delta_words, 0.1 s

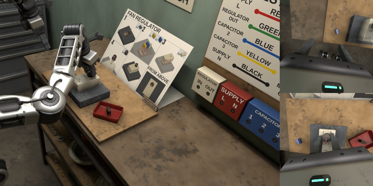R -126 589 866, 21 93 31, 83 0 -56, 27. L -334 531 967, 23 96 17, 57 1 -82, 82. Camera 707, 8 61 79, 99 -13 0

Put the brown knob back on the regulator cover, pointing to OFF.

R up 2 tipaway 0 open 25 L right 0
